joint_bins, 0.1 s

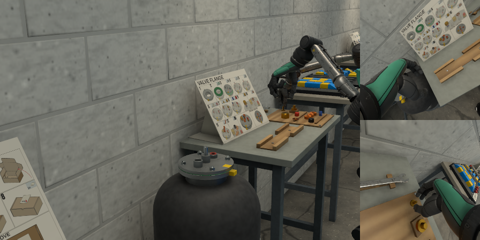R joints 101 15 -116 51 -109 64 -97, 708 -179 41, 0 0 -100, 80 -60 0, 20, tips 15 29 125, 24 64 125, 6 64 125, -10 40 66, -21 39 60. L joints 136 114 -97 137 81 -90 31, 339 399 231, 0 -1 -100, -99 -17 1, 44, tips 15 -17 125, 24 -76 125, 6 -77 125, -10 -40 66, -22 -39 60. Torso joints 252. Base. Camera -548 1789 567, 70 -66 -26, -69 -72 -3

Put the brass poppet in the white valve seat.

127 127 128 127 128 127 128 54 128 128 128 128 128 128 128 128 128 128 128 128 128 128 128 128 128 128 128 128 128 128 117 128 128 128 128 128 128 128 128 128 128 128 128 128 128 128 128 128 128 128
